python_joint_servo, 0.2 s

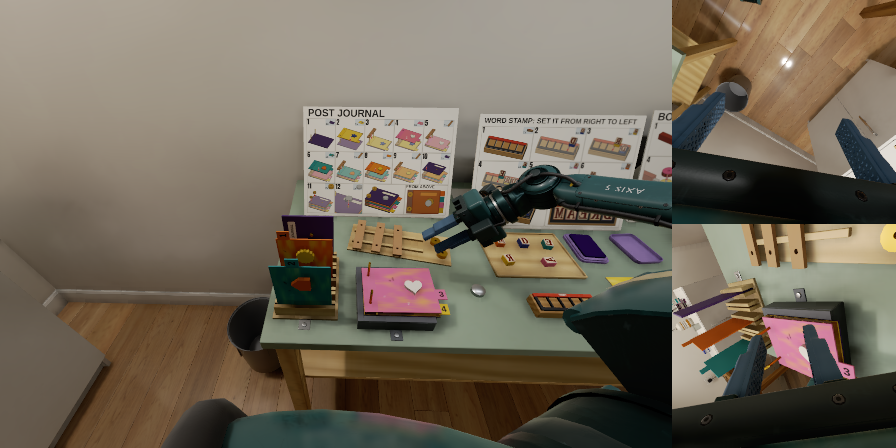R joints 69 89 -91 97 -42 51 8, 418 -380 118, 32 66 -68, -32 -60 -73, 38. L joints 0 125 27 112 -48 98 -147, 321 329 415, 0 0 -100, 0 100 0, 110. Torso joints 407. Base. Head -22 42. Camera 107 -31 542, 69 -28 -67, -37 -93 0
right.servo_j([1.201, 1.553, -1.585, 1.692, -0.728, 0.882, 0.139])
right.gripper.move(0.038)
left.servo_j([0.006, 2.174, 0.475, 1.948, -0.830, 1.717, -2.557])
left.gripper.move(0.110)
torso.move(0.407)
base.move(0.000, 0.000, 0.000)
head.move(-0.383, 0.732)

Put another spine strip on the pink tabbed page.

right.servo_j([1.254, 1.461, -1.551, 1.679, -1.027, 0.930, 0.445])
